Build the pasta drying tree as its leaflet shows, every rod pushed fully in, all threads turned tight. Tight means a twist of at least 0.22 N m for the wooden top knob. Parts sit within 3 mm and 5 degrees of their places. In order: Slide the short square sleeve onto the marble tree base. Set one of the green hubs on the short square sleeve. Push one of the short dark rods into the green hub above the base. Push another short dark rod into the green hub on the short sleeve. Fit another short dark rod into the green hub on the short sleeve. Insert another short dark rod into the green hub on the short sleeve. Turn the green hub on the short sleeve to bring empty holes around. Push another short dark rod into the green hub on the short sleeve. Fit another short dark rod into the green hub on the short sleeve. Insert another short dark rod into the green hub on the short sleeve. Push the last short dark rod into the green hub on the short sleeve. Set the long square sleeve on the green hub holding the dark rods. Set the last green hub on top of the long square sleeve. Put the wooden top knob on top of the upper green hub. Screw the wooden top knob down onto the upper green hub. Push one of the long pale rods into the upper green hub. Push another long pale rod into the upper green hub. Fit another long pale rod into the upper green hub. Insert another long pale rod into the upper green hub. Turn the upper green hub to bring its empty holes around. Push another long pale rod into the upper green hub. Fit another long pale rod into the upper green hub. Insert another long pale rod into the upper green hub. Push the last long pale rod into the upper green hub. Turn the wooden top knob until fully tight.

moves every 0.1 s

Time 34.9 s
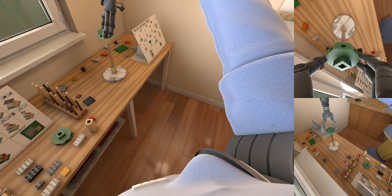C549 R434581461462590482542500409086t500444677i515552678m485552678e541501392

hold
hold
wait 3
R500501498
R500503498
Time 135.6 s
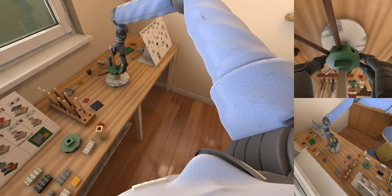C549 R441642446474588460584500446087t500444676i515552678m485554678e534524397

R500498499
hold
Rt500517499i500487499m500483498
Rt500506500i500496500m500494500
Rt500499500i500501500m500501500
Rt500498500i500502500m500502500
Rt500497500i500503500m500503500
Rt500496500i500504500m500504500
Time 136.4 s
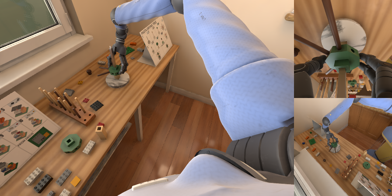C549 R441642446474588460584500446094t500440677i515555678m485557678e534524397

Rt500492500i500510500m500509500
Rt500492500m500507500
Rt500497500i500506500
hold
R500497499
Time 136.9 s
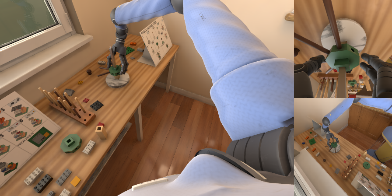C549 R441642446474588460584500446108t500434677i515564678m485564678e534524397

R501492500
R502486502
R503480503
R503476504
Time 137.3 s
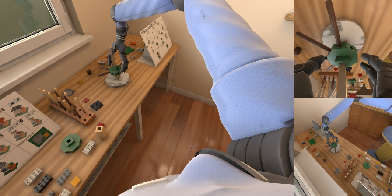C549 R442637447474588460584500446108t500434677i515564678m485564678e534521397

R503479503
R502485502
R501490501
R500494500
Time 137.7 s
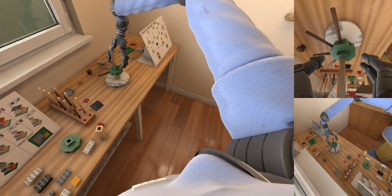C549 R443631449474588460584500446108t500434677i515564678m485564678e534517396

R500497499
hold
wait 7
R499499498
R499500498
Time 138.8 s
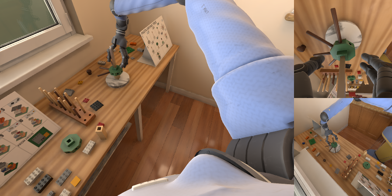C549 R443630449474588460584500446108t500434677i515564678m485564678e534517396

hold
hold
hold
R501490501t500512500i500491500m500493500
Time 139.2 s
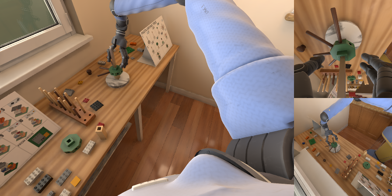C549 R443630449474588460584500446107t500434677i515564678m485564678e534517396

R502480503t500516500i500488500m500489500
R503468502t500513500i500488500m500489500
R501461498500502499500t500505500i500488500m500489500
R493459483498506498500t500501500i500488500m500489500
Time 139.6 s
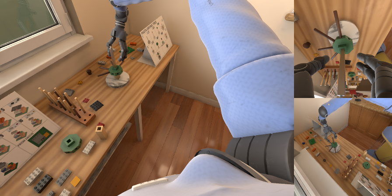C549 R444616449474588461583499444079t500448677i515549678m485551678e534510394

R484464466496508498500t500502500i500488500m500488500
R478474454495510497500t500509500i500488500m500488500
R474483448494511497500t500512500i500488500m500488500
R473489446493511497500t500512500i500488500m500487500
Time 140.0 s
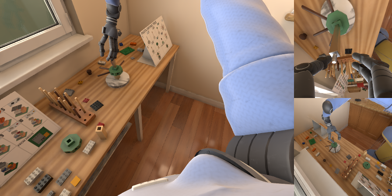C549 R434606430471586459573492432056t500457677i515535678m485537679e544507394

R473491445493511497500t500512500i500488500m500487500
R472492444493511497500t500512500i500488500m500487500
R472493444493511497500t500512500i500495500m500493500
R472496444493512497500t500512500i500495500m500494500
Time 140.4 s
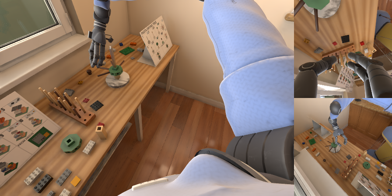C549 R422603406469584456559481422029t500472677i515523678m485524679e549514396

R472497444493512497500t500502499i500497499m500496499e500520505
R472499444493511497500t500508497i500490498m500490497
R472501443493511497500t500503499i500499499m500498499
R472504443492511496500t500510498i500495499m500494499
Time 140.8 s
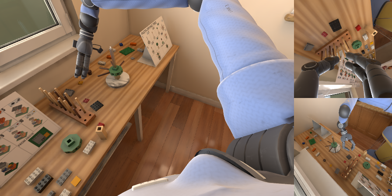C549 R410603382465582454544471415016t500479675i515518677m485517677e548522398

R472505445492511496500t500499501i500502501m500503501
R473507447493510497500t500500501i500498500m500499500
R476509451493509498500t500497502i500502501m500503501e486523502
R482517462495507498500i500502501e488522502
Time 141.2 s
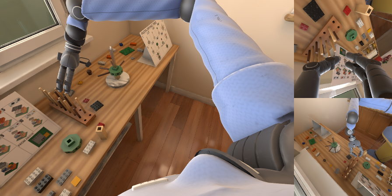C549 R399607360463579451529460413016t500479676i515518677m485518677e542532399

R487523475496505499500
R493524487
R498520494499501500500
R499512497
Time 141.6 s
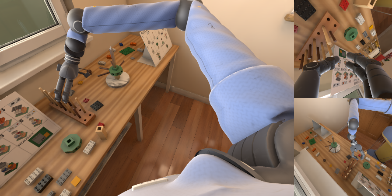C549 R397617356462578450526457413018t500479677i515519678m485519678e539540400

R499506497
hold
R500500499
hold
hold
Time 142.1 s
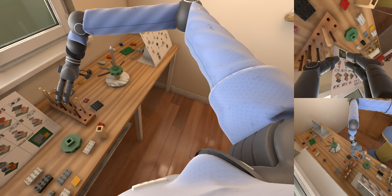C549 R397618356462578450526457413018t500479677i515519678m485519678e539542400

hold
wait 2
R501506500
R502514501
R502522500
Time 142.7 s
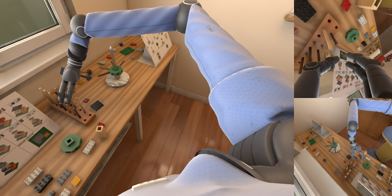C549 R397622356462578450526458413018t500479677i515519678m485519678e539543400

R501527500
R500529499
R500527499e498513501
R500522499
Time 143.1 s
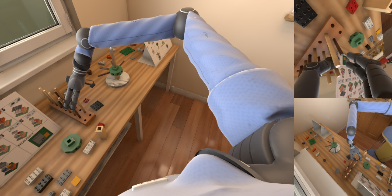C549 R398635356462578450526457413018t500479677i515519678m485519678e538550400

R500515499
R500509498
R499504499
R499501499
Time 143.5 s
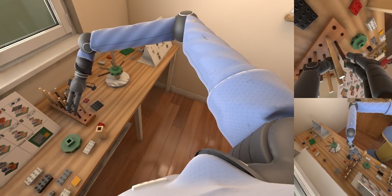C549 R397639356462578450526457413018t500479677i515519678m485519678e538553400

hold
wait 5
Rt500505500i500495500m500495500
hold
Rt500505500i500495500
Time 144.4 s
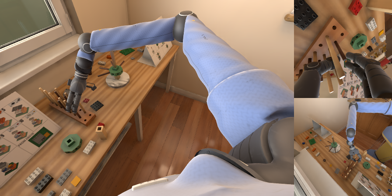C549 R397639356462578450526458413012t500482677i515516678m485516678e538553400

Rt500505500i500494500m500495500
Rt500505500i500495500m500495500
Rt500502500i500498500m500495500
Rt500500499i500500499m500495500
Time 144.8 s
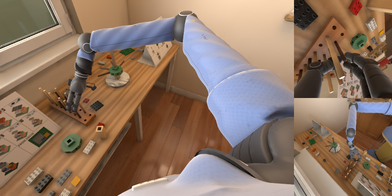C549 R397639356462578450526458413004t500486677i515513679m485511678e538553400

Rt500504498i500495498m500499499
Rt500510496i500491497m500496498
Rt500515494i500487495m500492496
Rt500516493i500486494m500491496
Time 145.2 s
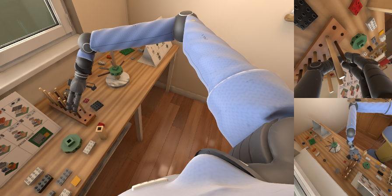C549 R397639356462578450526458413000t500488676i515513679m485506676e538553400

Rt500513494i500485494
Ri500484493
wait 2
R500491499
R500481499
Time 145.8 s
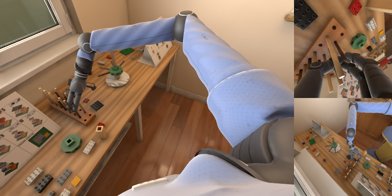C549 R397638356462578450526457413000t500489676i515513679m485502675e538552400

R500469498
R503461498502499500500
R514457497508497503500
R526459496515495506500e531463499
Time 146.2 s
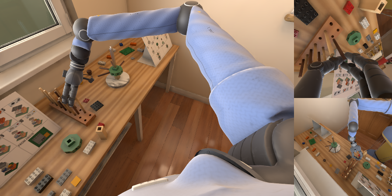C549 R400622356461580454528463411000t500489676i515513679m485502675e543543400

R538473495520492507500
R544490494524491507500
R544500497526490506500
R542503500527489505500
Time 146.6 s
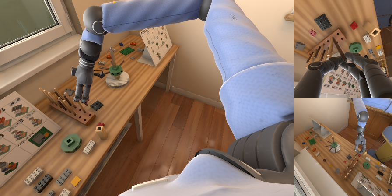C549 R418615355456587479542499409000t500489676i515513679m485502675e559530399

R541505504527489503500
R540507507527490501500e525485495
R537508511526490499500e518485495
R535509515527489498500
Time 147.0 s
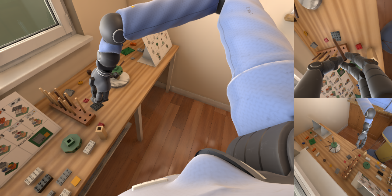C549 R435619360454588508555535424000t500489676i515513679m485502675e570523397

R533512518527489496500
R532514523527491495500
R530515527527491493500e502503500
R528517531527491492500e499507501
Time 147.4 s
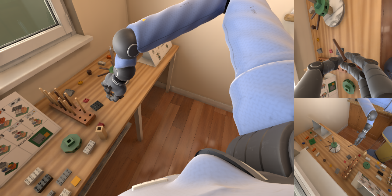C549 R450625370456582535568557453000t500489676i515513679m485502675e574523396

R525518536527492491500e496510502
R523520540527493490500e494518504
R519523542524495489500t500512495i500483493e496522504
R513524541521496490500
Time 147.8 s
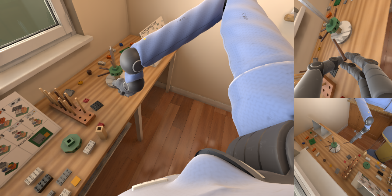C549 R460634388461570560580558484000t500489676i515513679m485502675e573529397

R505523536515498492500
R499521530509499495500
R495517521
R494512514502500499500
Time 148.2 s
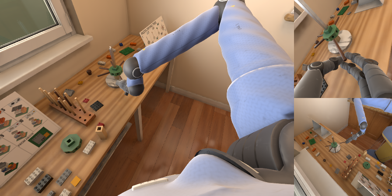C549 R461642402465563569585553495000t500489676i515513679m485502675e576539397

R495507507
R496504503
hold
R499499499
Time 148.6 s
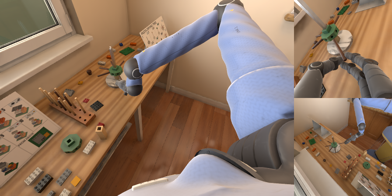C549 R460645405465563570585553495000t500489676i515513679m485502675e577542397

hold
hold
R499499498
Re503499500
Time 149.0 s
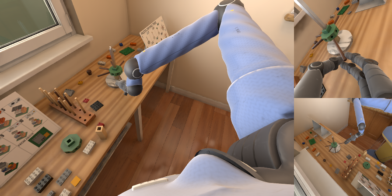C549 R460645405465563570585553495000t500489676i515513679m485502675e577542397

hold
hold
hold
R499498499
R497498501501501501500
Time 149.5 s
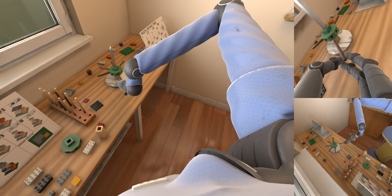C549 R460645405465563570585553495000t500489676i515513679m485502675e576541397

R496498502
R495499503501501500500
R495498503502501500500
R496498502502501501500
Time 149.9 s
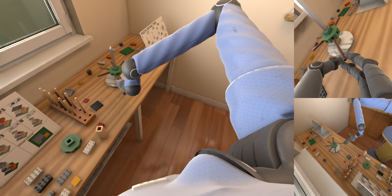C549 R458645407465561571584554495000t500489676i515513679m485502675e574542398

R496498502
R496498503t500511495i500482492
R497498502
R498498501
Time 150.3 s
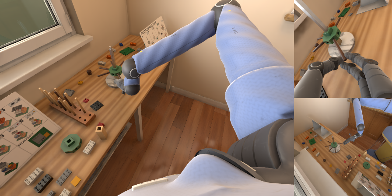C549 R457645409465560572584554495000t500489676i515513679m485502675e574543398

R498498500
R498498500
R498498500
R498498501
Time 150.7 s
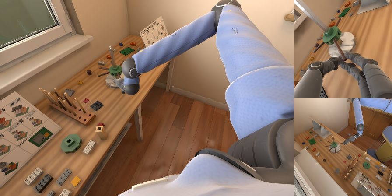C549 R456645410465560572584554495000t500489676i515513679m485502675e575543398

R498498501
R498499501
R498499501
R497498502
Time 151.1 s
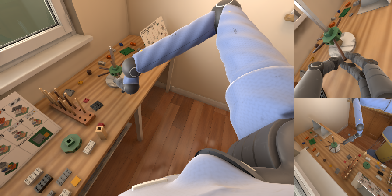C549 R456645411465560572584554495000t500489676i515513679m485502675e575543398

R497498502
R497498502
R497498503
R497498503
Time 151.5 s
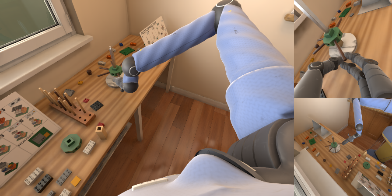C549 R455645413465560572584554495000t500489676i515513679m485502675e575543398

R497498503
R497498503
R498498503
R498498502
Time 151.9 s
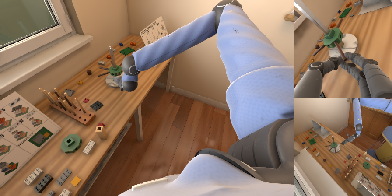C549 R454645415465560572584554495000t500489676i515513679m485502675e575543398

hold
R499498498
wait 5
Rt500507497i500488495m500498499
Rt500502499i500497499m500499500
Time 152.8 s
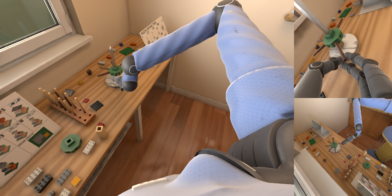C549 R454645415465560572584554495000t500489676i515513679m485502675e575543398

Rt500499500i500501500m500501500
Rt500498500i500502500m500503500
Rt500496500i500503500m500504500
Rt500494500i500504500m500508501
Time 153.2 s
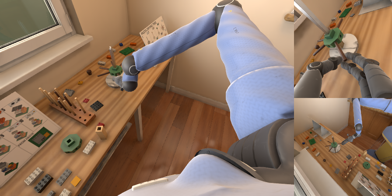C549 R454645415465560572584554495002t500487676i515516679m485505675e575543398

Rt500492500i500506499m500512502
Ri500503499m500511502
Ri500501499m500508502
Ri500499500m500505502
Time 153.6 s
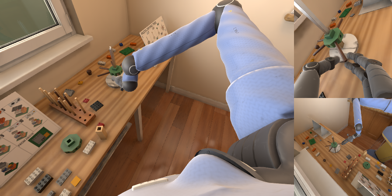C549 R454645415465560572584554495017t500479676i515520678m485516677e575543398

R500497497m500503501
R502492492
R504485486t500500501
R505477480499501502500
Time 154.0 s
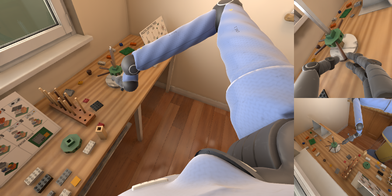C549 R455642412465560572584555495018t500479676i515520678m485519678e575541398

R501473476495503505500
R487473477488505510500
R473477481483508514500e498489499
R466482485480509516500e499494500
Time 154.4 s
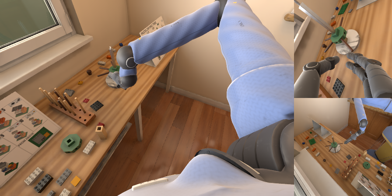C549 R450632403461566564574564480018t500479677i515520678m485519678e573535398

R464484487479509516500
R464484488479510516500
R464485489478511515500
R464485489477511513500e496504501
